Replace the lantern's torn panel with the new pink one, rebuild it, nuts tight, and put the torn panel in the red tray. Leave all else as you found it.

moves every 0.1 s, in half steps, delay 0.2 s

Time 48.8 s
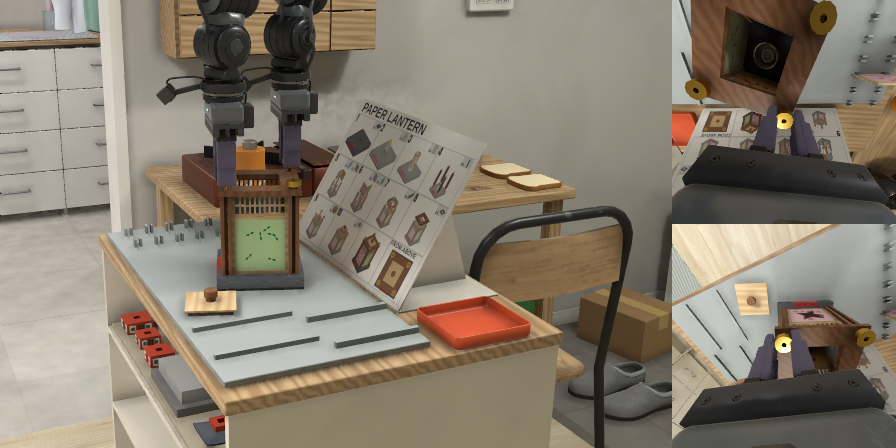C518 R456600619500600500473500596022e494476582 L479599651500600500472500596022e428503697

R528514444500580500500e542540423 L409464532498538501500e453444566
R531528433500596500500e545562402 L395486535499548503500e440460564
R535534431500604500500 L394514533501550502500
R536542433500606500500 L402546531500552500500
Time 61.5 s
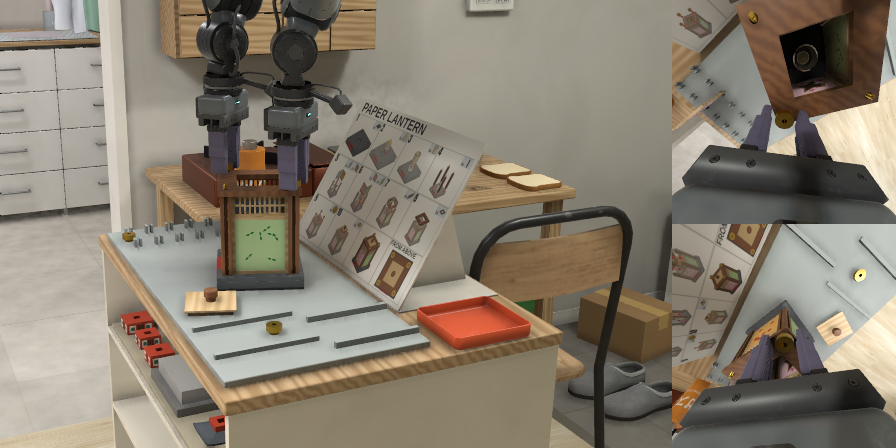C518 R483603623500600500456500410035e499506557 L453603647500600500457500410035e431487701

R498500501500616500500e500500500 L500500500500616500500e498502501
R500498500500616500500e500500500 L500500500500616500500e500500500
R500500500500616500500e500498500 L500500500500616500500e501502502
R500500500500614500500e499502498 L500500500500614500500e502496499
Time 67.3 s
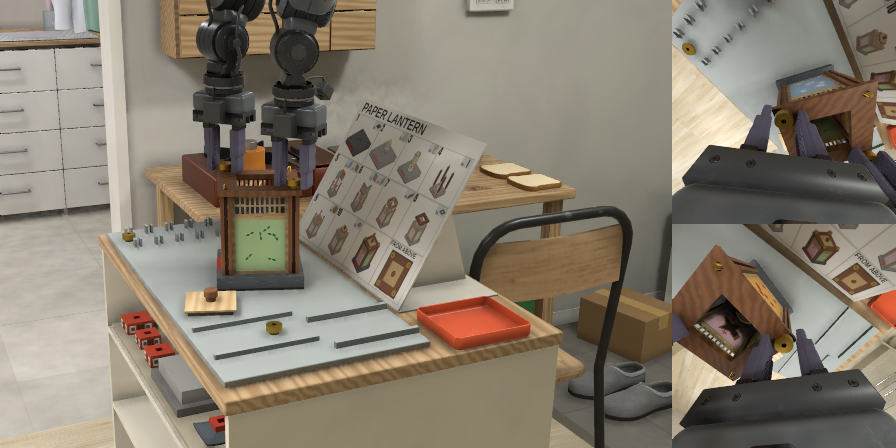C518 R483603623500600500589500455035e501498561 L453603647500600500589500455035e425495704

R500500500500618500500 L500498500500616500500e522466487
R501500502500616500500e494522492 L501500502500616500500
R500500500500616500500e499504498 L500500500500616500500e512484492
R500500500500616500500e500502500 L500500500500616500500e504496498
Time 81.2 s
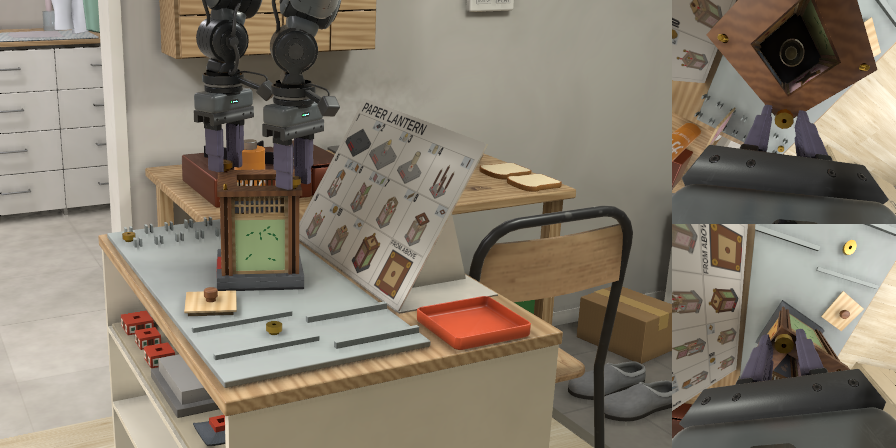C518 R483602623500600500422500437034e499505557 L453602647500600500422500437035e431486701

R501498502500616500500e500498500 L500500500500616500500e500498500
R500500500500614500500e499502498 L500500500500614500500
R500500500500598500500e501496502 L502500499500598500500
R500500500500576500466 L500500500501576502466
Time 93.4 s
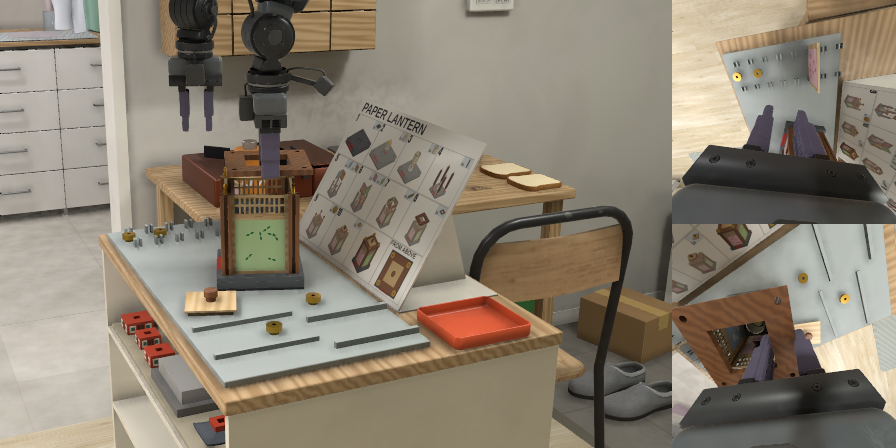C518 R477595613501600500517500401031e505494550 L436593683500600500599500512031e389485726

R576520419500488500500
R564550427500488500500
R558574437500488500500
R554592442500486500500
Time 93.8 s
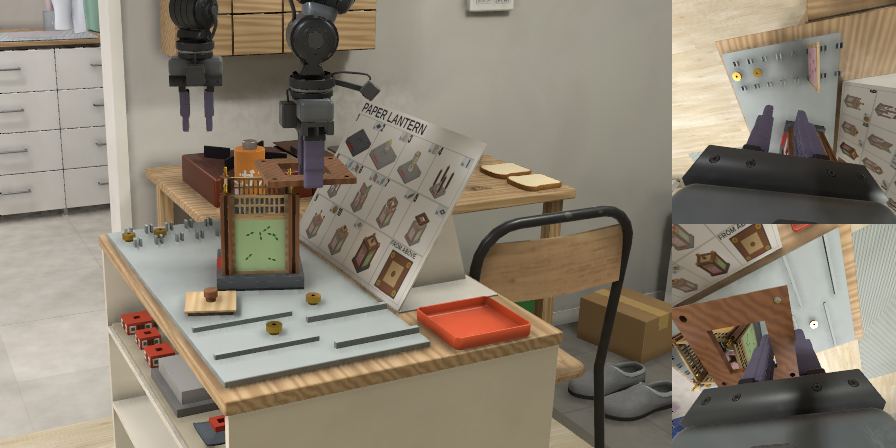C518 R493596597500600500525500403031e507490534 L436593683500600500599500512031e389485726

R553598444502486499500
R551600445501488497500e488538490
R549598446501488497500e487538502
R547594452502488499500
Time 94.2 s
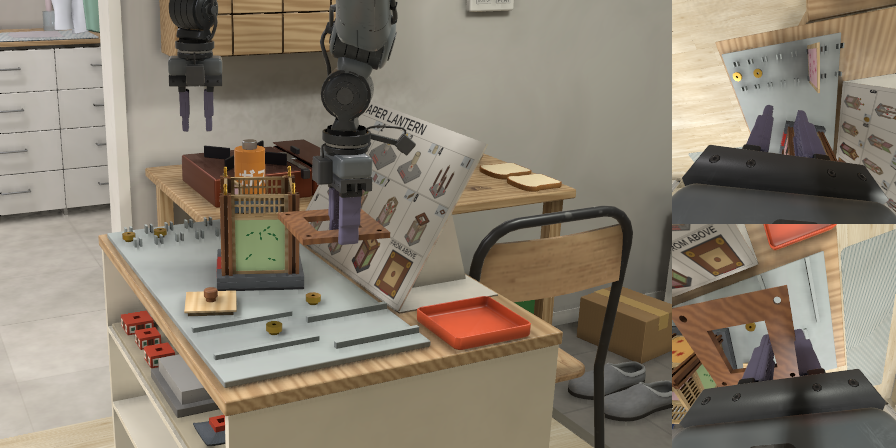C518 R506618582499600500536500407031e505500527 L435593683500600500599500512031e389485726

R543586456502490499500
R529570468502492499500
R517550485e482540505
R508530494e486532503
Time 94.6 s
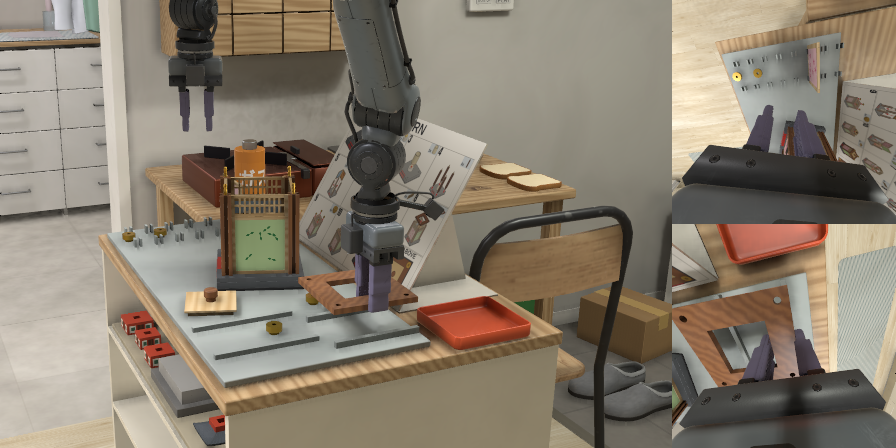C518 R516638572500600500543500410031e501510529 L436593683500600500599500512031e389485725

R501518497500500500518e491518504
Re497506504
hold
hold
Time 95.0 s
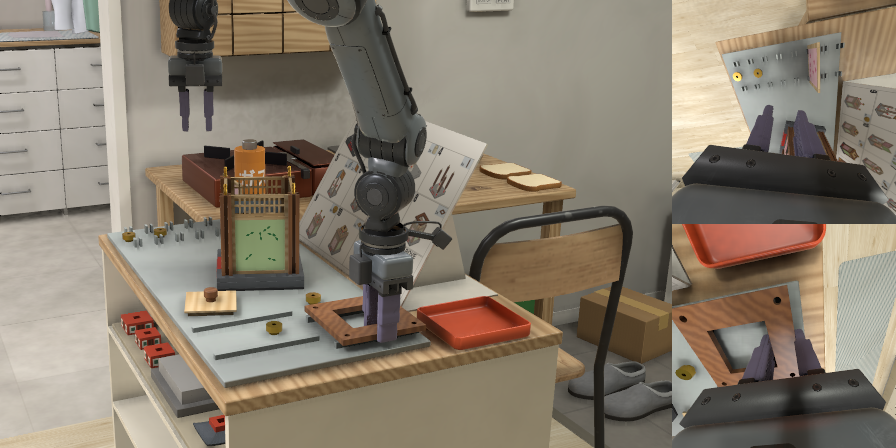C518 R518644570500600500544500410031e499514530 L436593683500600500599500512031e389485725

hold
hold
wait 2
R500488500
R497474504500502500473
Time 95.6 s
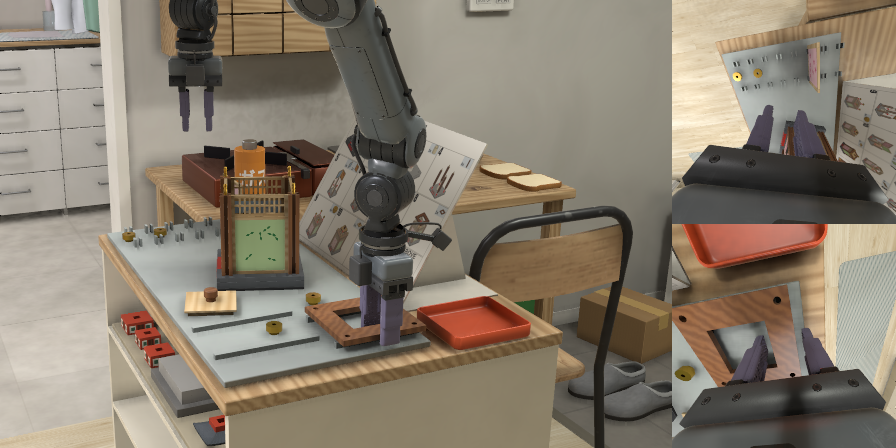C518 R517644570500600501544501410049e499514530 L436593683500600500599500512031e389485725

R488454515500512500500
R472440530500526500500
R452434547498544501500
R437434563498556501500
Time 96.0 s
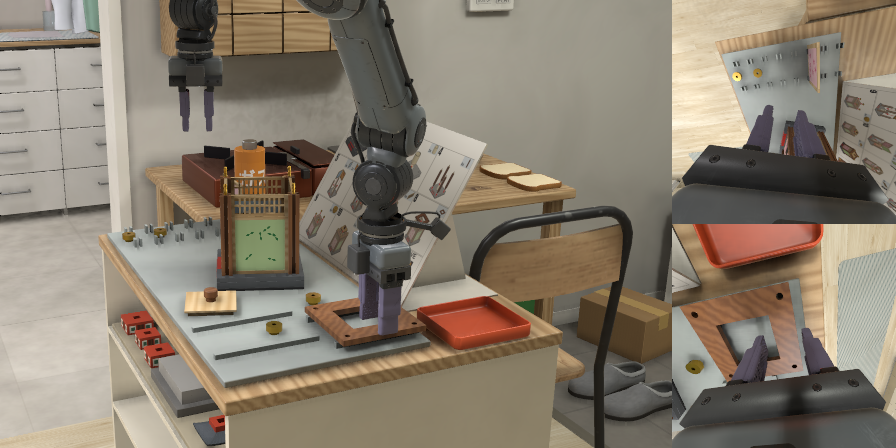C518 R516638572500600501541501409048e500511527 L436593683500600500599500512031e389485726

R430436571500562500500
R428436570500564500500
R426436571499566503500e502504535 L500500500
R428436574499566503500e501504547
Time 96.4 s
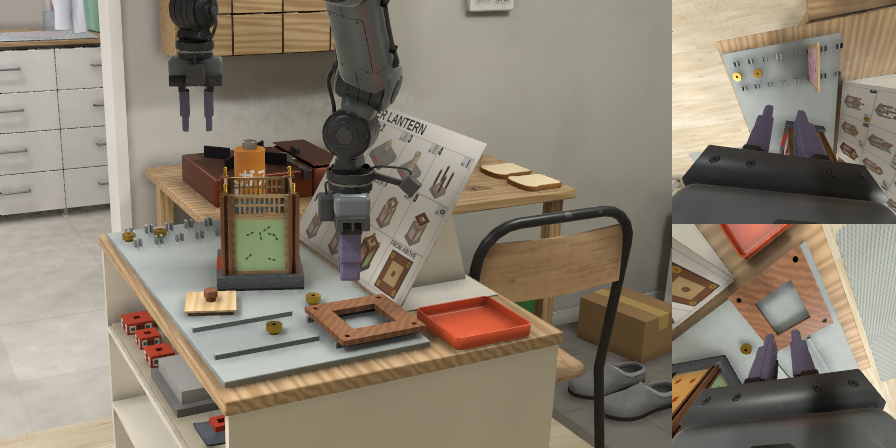C518 R502622586501600500496500400022e501508526 L436593683500600500599500512031e389485725

R429434573500566500500e497506553
R429436572500566500500e497502562
R427440573498566501500e503480581
R425446573498566501500e505456603
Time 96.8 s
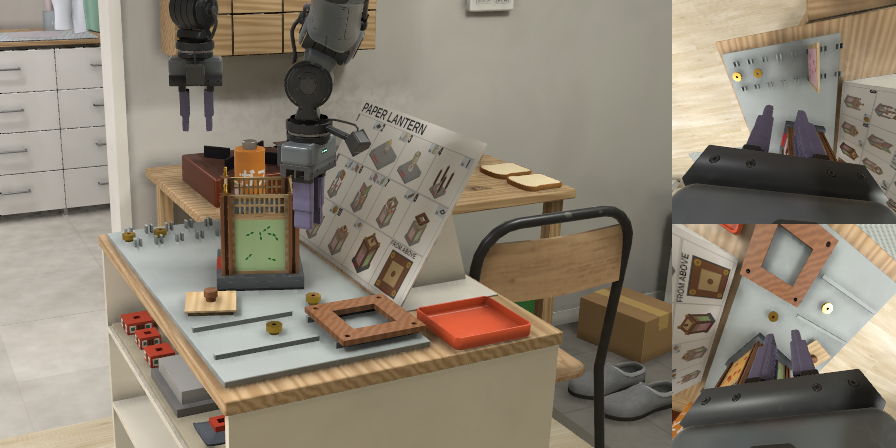C518 R486607602500600501449501414022e501509537 L436593683500600500599500512031e389485725

R424464576500566500500e497450614
R422484577500564500500e481466613
R422500577499564503500e464492606
R425510573499558503500e456504591
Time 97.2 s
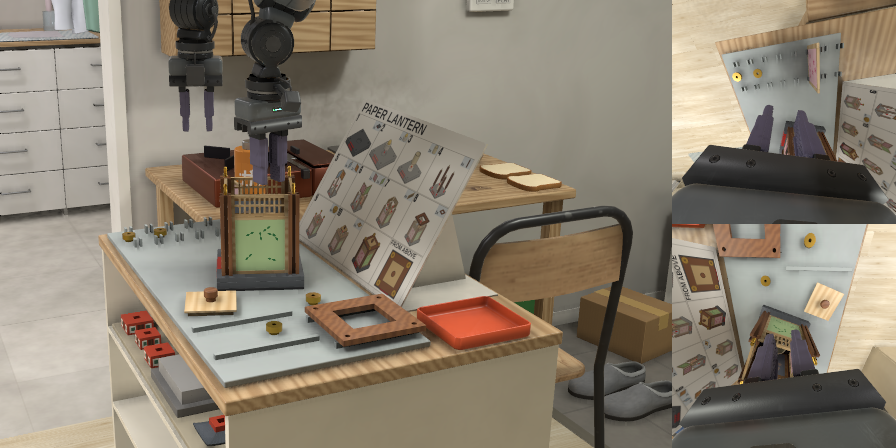C518 R472598616501600500418501443022e501502555 L436593683500600500599500512031e389485726

R445512555500544500500e462502571
R464506536500528500500e473500545
R484502517500514500500
hold
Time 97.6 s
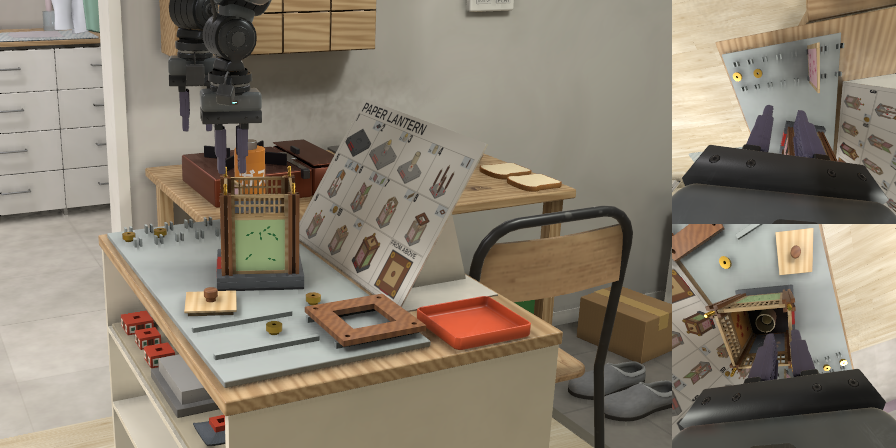C518 R456599631500600500402500482022e493501575 L435593683500600500599500512031e389485725

hold
hold
hold
R500508500
R502518499
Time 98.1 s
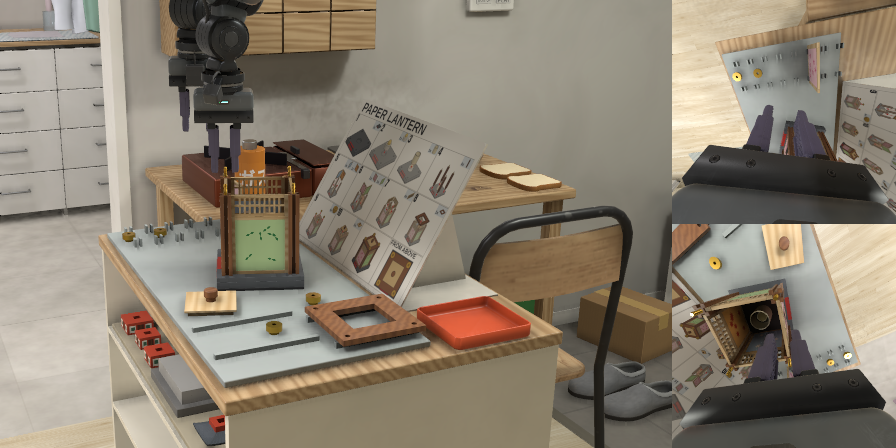C518 R454599633500600500401500488022e491501578 L436593683500600500599500512031e389485726

R500526500
R500532500
R500532500
R500526500
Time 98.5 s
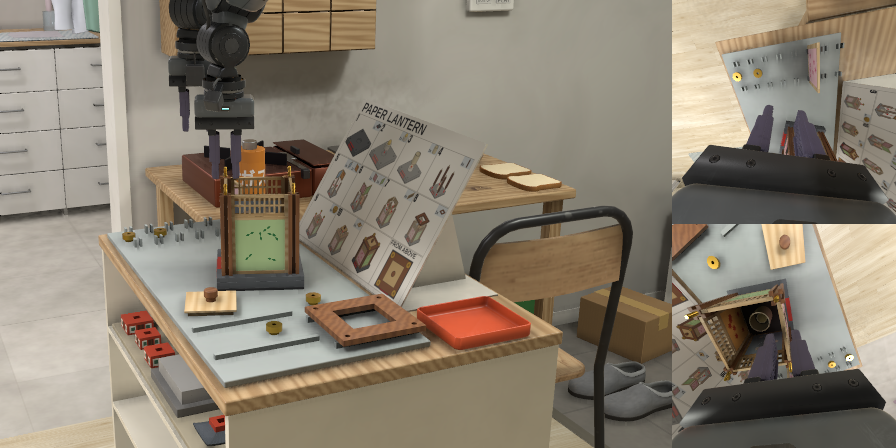C518 R454604633500600500401500488022e490504578 L436593683500600500599500512031e389485725

R500520500
R500512500
R500506500
hold
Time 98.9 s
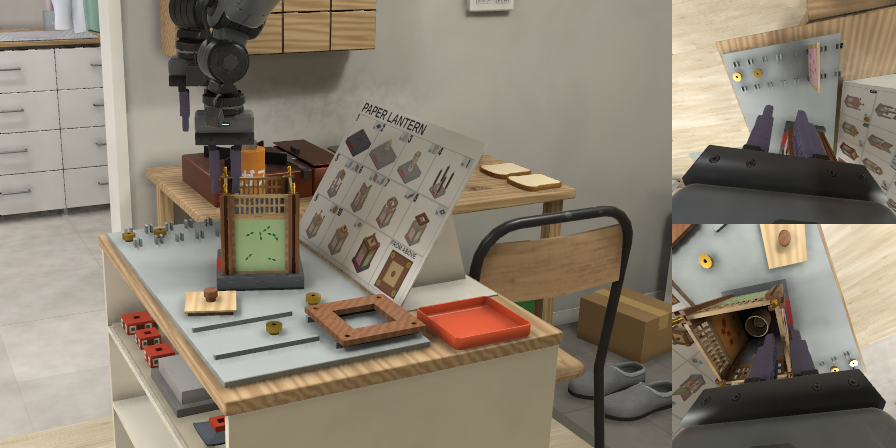C518 R454609633500600500401500488022e489507578 L435593683500600500599500512031e389485725

R500500500
R500498500500500500478
hold
R500500500
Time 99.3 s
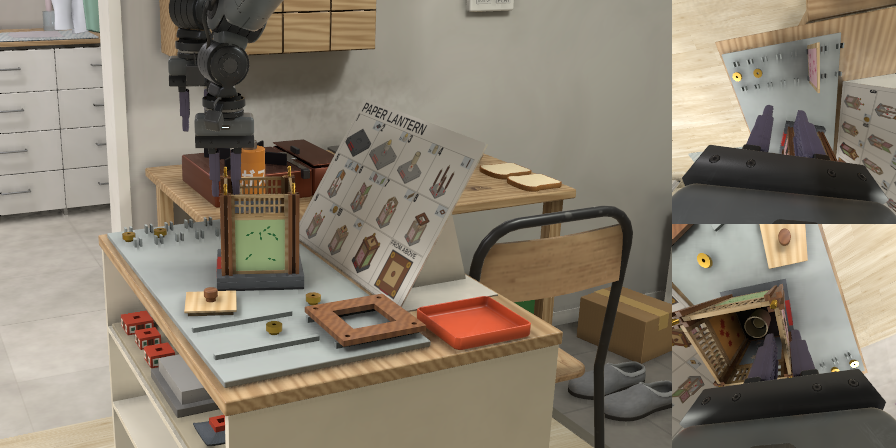C518 R454610633500600500401500488022e489507578 L436593683500600500599500512031e389485725

hold
hold
hold
hold
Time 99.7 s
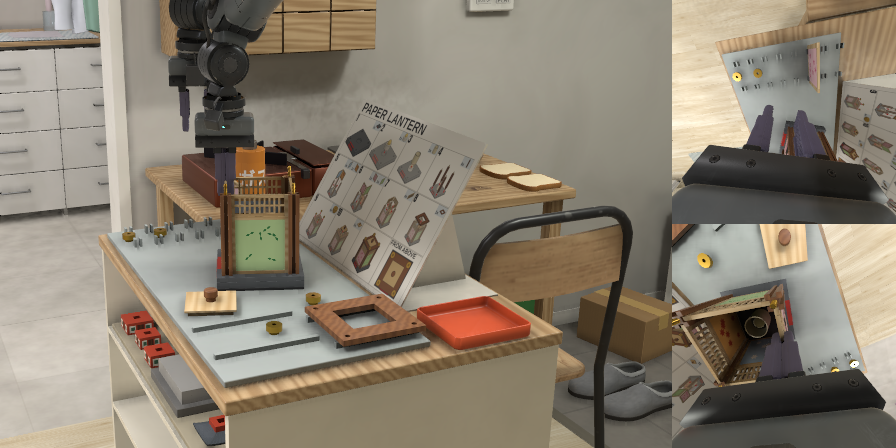C518 R454609633500600500401500488004e489507578 L436593683500600500599500512031e389485725

hold
R500492500
R500480500 L501500497
R501462502 L506502486
R502448499 L512504467
R503438496e519454502 L522508442
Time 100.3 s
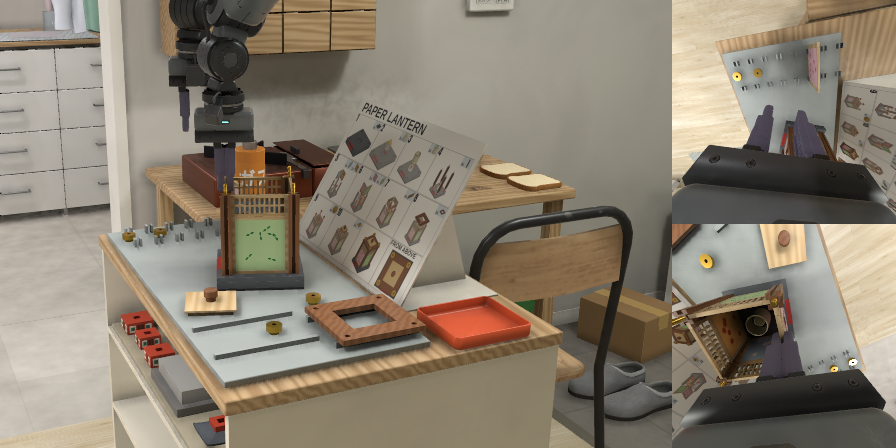C518 R454605633500600500401500488004e490504577 L436594682500600500599500512031e390485725

R504434491e521436505 L530510418
R514434475e527430491 L536510406
R525440456e535426471 L537512401
R538462434e540446446 L538514398
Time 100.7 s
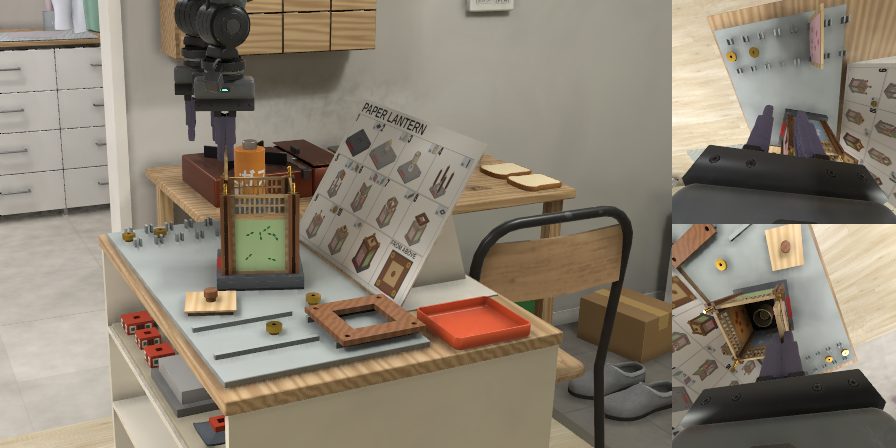C518 R456591631500600500401500488004e495492577 L442595666500600500599500512031e406490719

R547484416e543472420 L537512401
R553502404e541488403 L537512403
R554512402e536498393 L534510411
R555518401e528506385 L522508433
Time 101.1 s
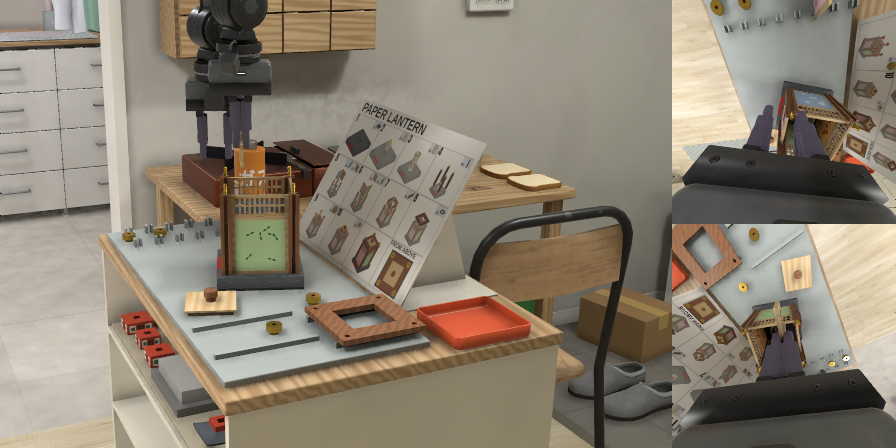C518 R466586613500600500401500488004e504484560 L451598644500600500599500512031e424496704

R555518401 L515504459
R553516404 L508502480
R549514410
R537512435
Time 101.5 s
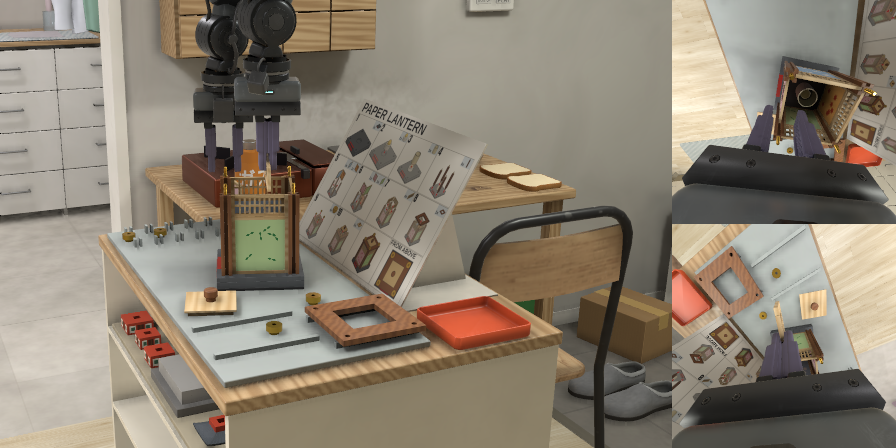C518 R478589592500600500401500488004e508484535 L454599633500600500599500512031e431499696

R524508459
R512504480
R504500494
hold
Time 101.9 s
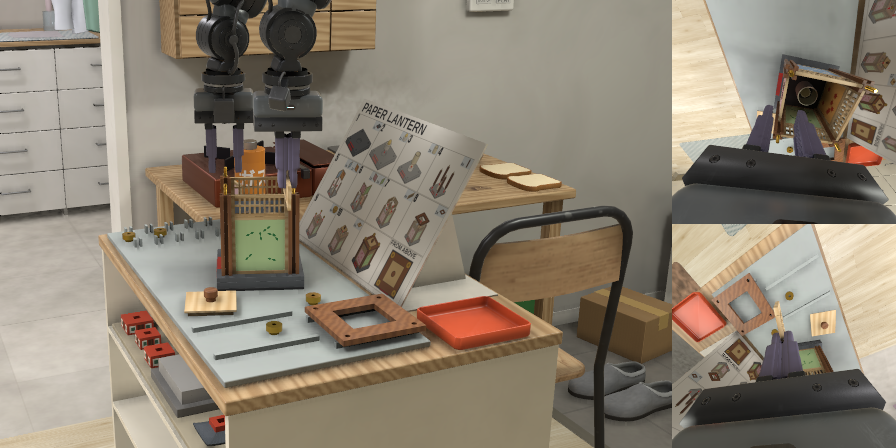C518 R483591581500600500401500488004e508484523 L454600633500600500599500512031e431499696

hold
hold
L500510500
L500522500
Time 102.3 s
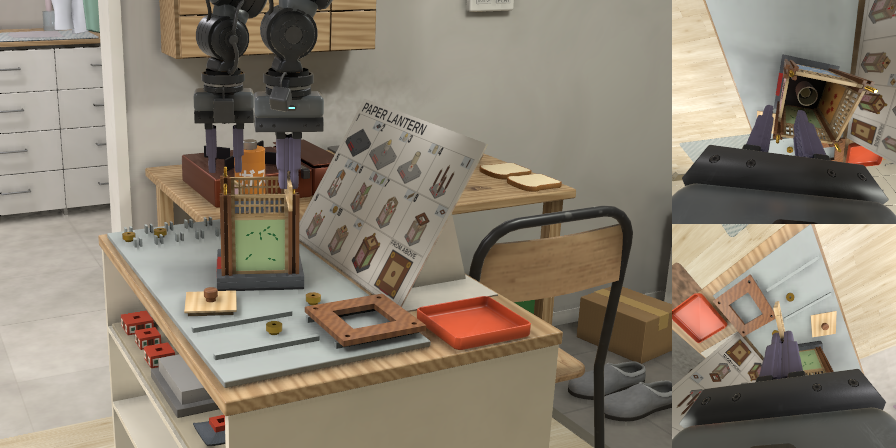C518 R483591581500600500401500488004e508484523 L454599633500600500599500512031e431499696

L500534500
L501542502e501518488
L500546500
L500544500
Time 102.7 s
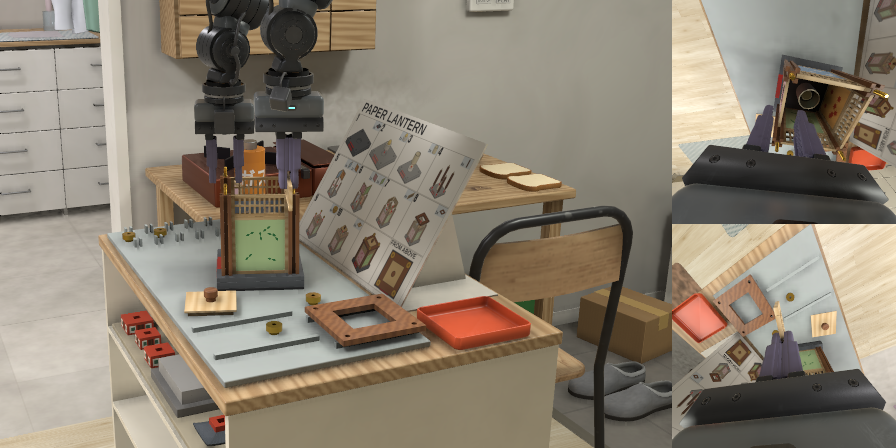C518 R483591581500600500401500488004e508484523 L454605633500600500599500512031e431502695

L498542501
L498538501
L500528500
L502518499
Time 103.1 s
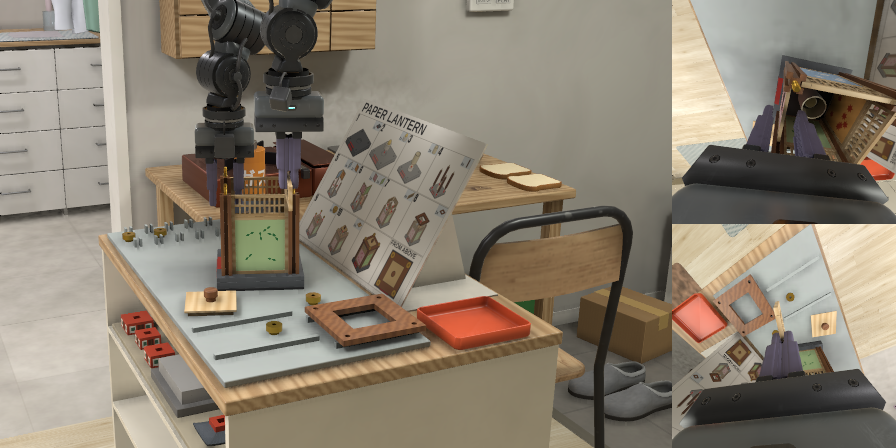C518 R483591581500600500401500488004e508484523 L454615633500600500599500512031e430507693

hold
L500502500
L498500501500500500469
hold
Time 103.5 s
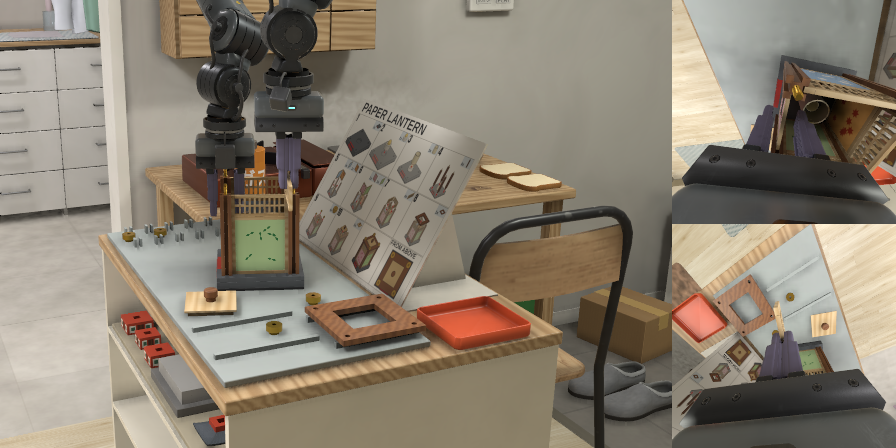C518 R483591581500600500401500488004e508484523 L454618633500600500599500512031e430509691

L500500500
hold
hold
hold
hold
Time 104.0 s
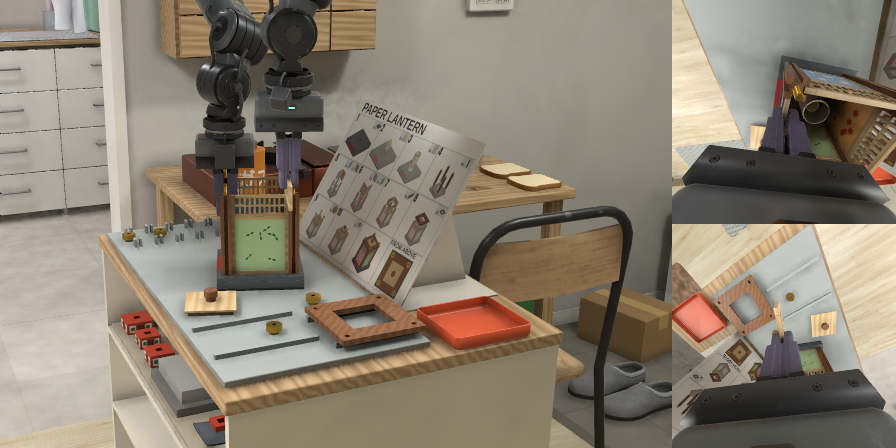C518 R483591581500600500401500488004e508484523 L454618633500600500599500512004e430509691

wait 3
L500488500
L500470500
L500448500
L500430500e511458513
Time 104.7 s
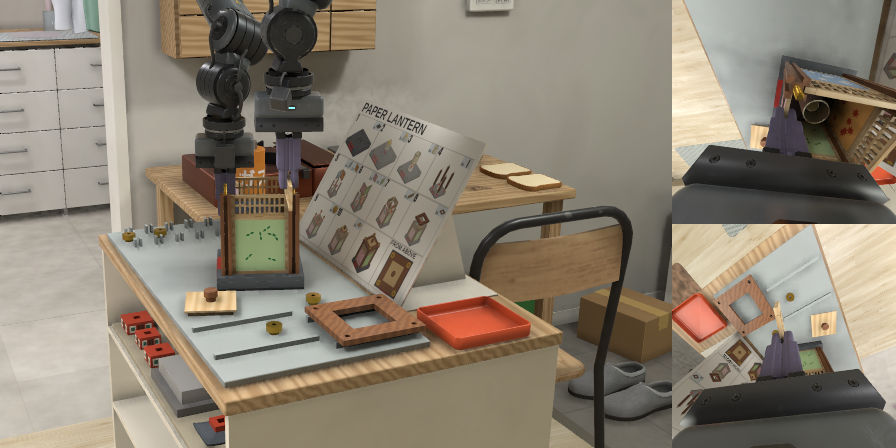C518 R483591581500600500401500488004e508484523 L454617633500600500599500512004e430509692

L500420500
L501414502
L500414500e510448511
L500414500e518426504
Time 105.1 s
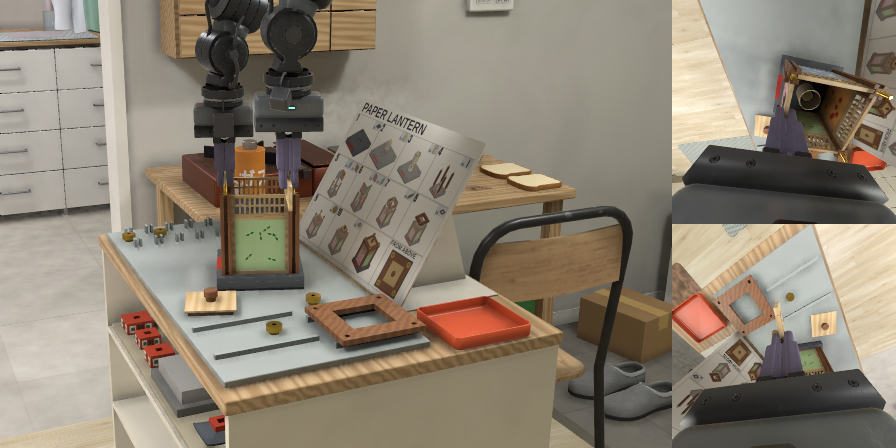C518 R483591581500600500401500488004e508484523 L454603633501600500599499512004e431501695

L499416503e520406504
L496420511501498502500e509410509
L486436534501494502500e481438530
L474454564500490500500e448462557
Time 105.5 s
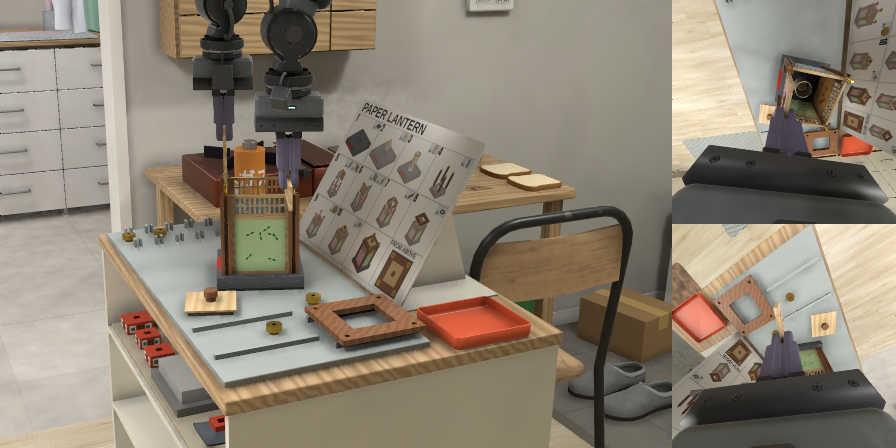C518 R483591581500600500401500488004e508484523 L454582634501600500599499512004e434480698

L463478592500486500500e422474577
L457500607500486500500
L458522604500486500500
L460544594501486502500
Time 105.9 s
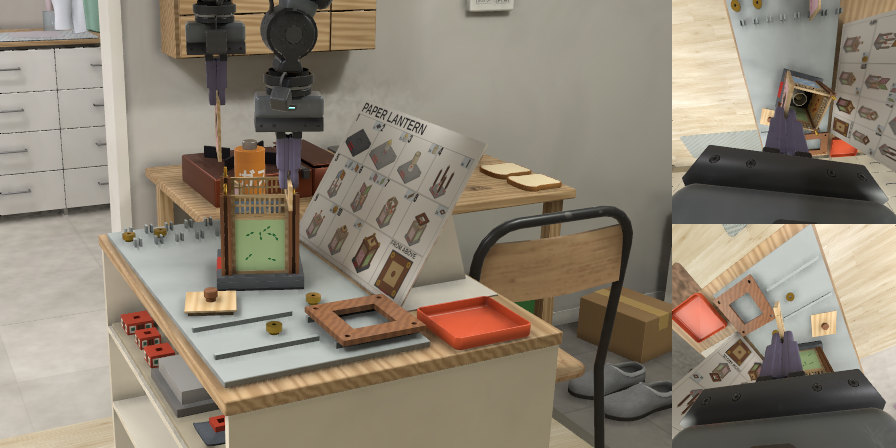C518 R483591581500600500401500488004e508484523 L448573650500600500598499520004e418474713

L465572582501486502500
L471590575500486500500
L471598571499486498500
L472600570501486497500
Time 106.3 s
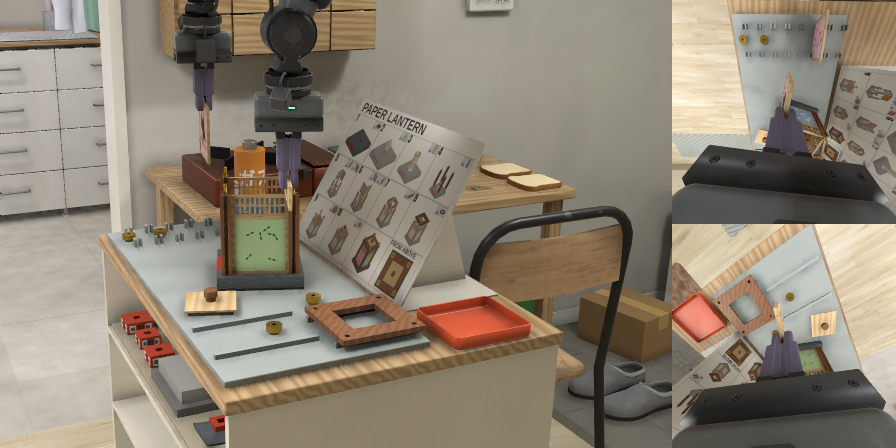C518 R483591581500600500401500488004e508484523 L440586670499600500595501531004e401482722

L473598567502486499500
L477588561500486500500
L482566545500490500500
L488542529502494499500
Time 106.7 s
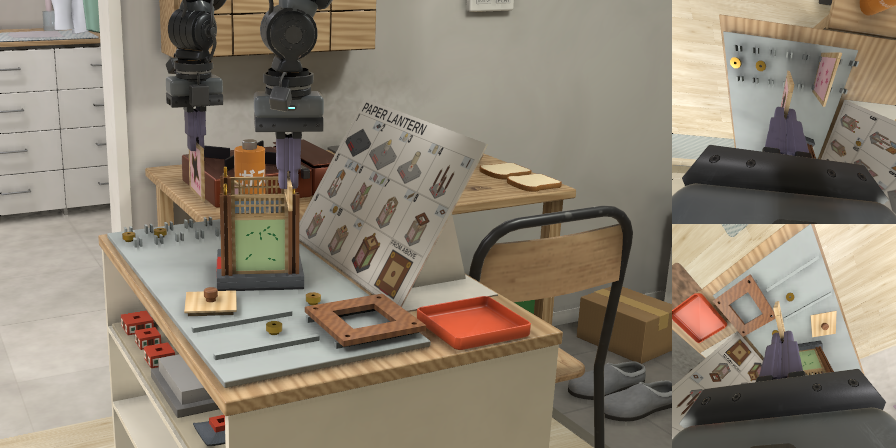C518 R483591581500600500401500488004e508484523 L434605683500600500592500539004e393489724

L494520514
L498506505
hold
hold
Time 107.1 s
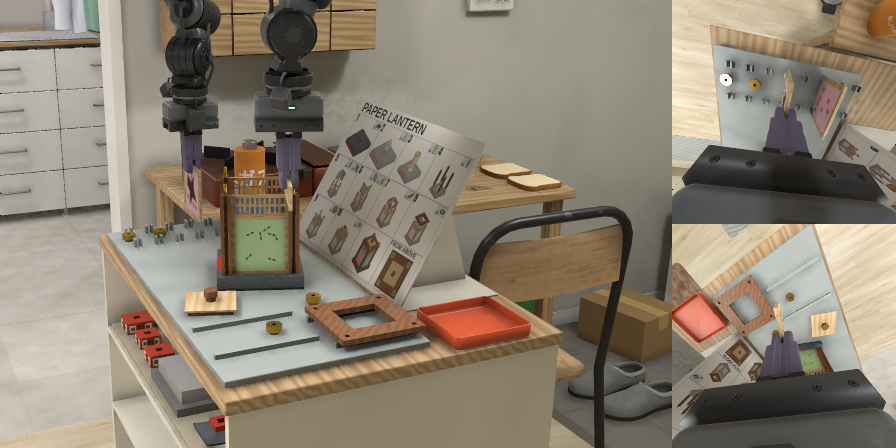C518 R483591581500600500401500488004e508484523 L431615690500600501590500544004e389494724

hold
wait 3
L500510500
L500520500
L500524500
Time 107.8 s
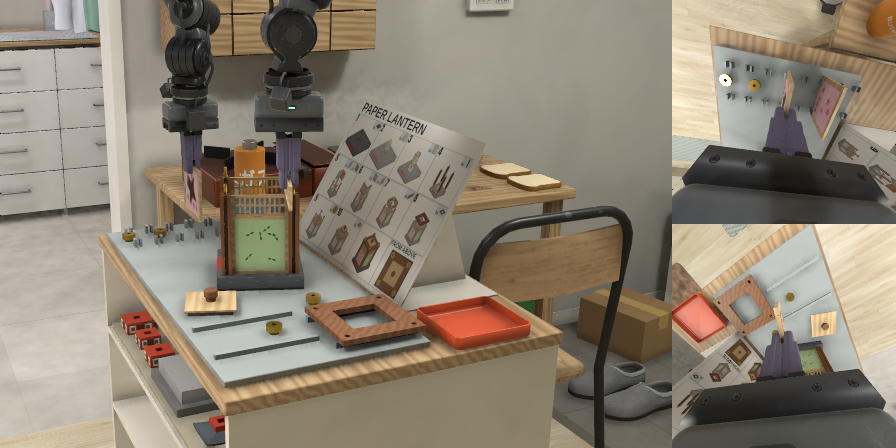C518 R483591581500600500401500488004e508484523 L431615690500600501590500544004e389494724

L501524502
L500520500e509508496
L500512500e504504498
Le502500499
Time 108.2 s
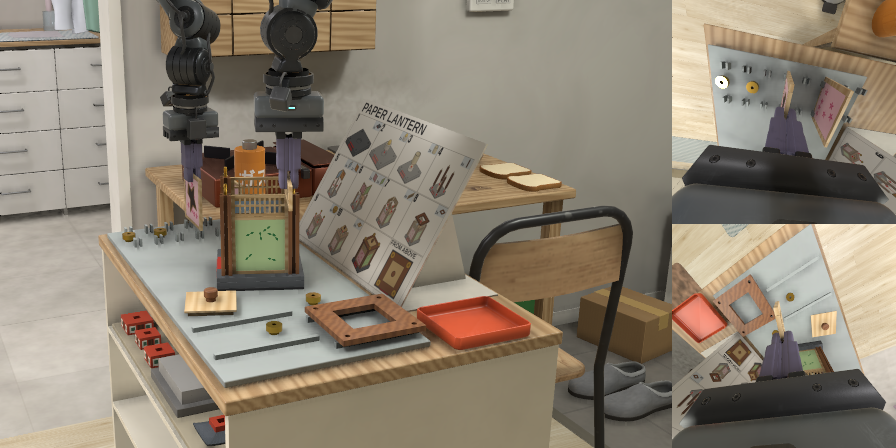C518 R483591581500600500401500488004e508484523 L431621690500600501590500544004e391497722

hold
hold
hold
L500506500
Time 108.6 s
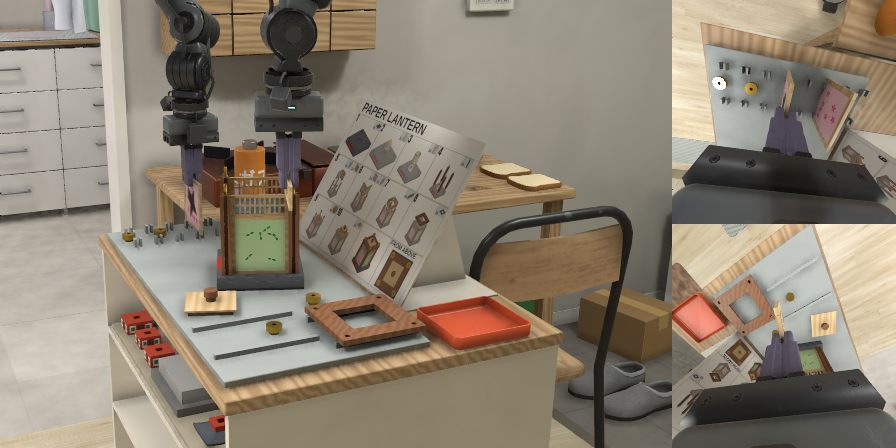C518 R483591581500600500401500488004e508484523 L431622690500600501590500544004e392497722

L500512500
L500514500
L500510500
hold
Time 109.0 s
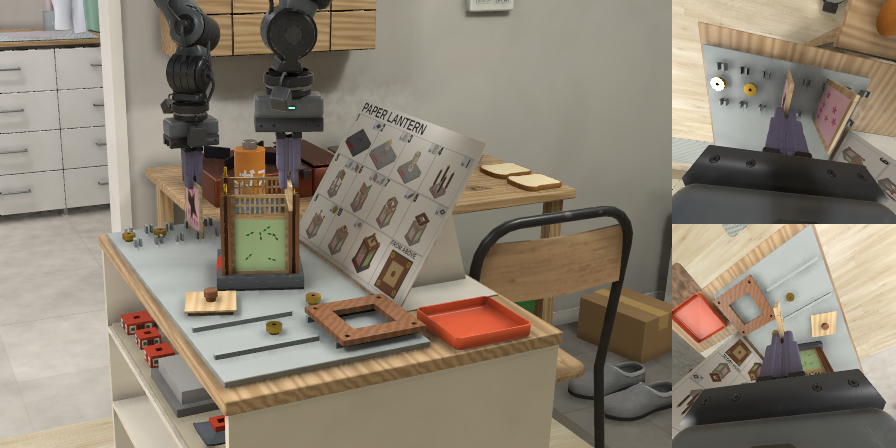C518 R483591581500600500401500488004e508484523 L431624690500600501590500544004e392498722

L500502500
hold
hold
L500502500500500500527
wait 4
